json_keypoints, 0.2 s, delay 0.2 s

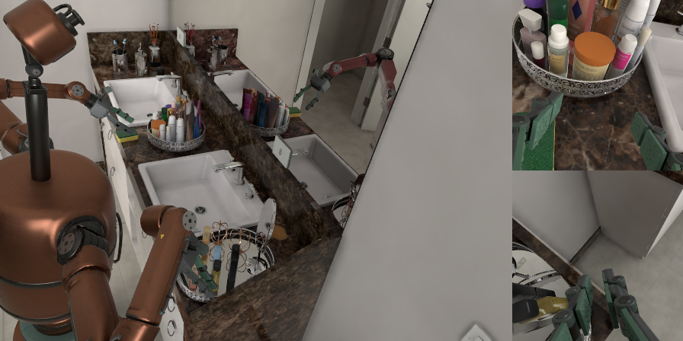R 299 -504 1043, 33 -41 -85, -78 -63 0, 16. L 521 436 1002, 69 -34 -64, -44 -90 0, 87. Camera -123 -1010 1982, 58 55 -61, 75 -64 13
{"right": {"points": [258.9, -454.5, 1144.7, 312.9, -492.5, 1042.9, 285.0, -515.2, 1042.9]}, "left": {"points": [438.3, 476.7, 1078.1, 497.7, 387.7, 1001.8, 544.8, 484.1, 1001.3]}}

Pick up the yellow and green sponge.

{"right": {"points": [258.9, -454.9, 1144.4, 312.9, -492.9, 1042.6, 284.9, -515.6, 1042.6]}, "left": {"points": [408.8, 534.4, 1059.7, 488.9, 463.9, 982.9, 509.7, 569.2, 983.0]}}
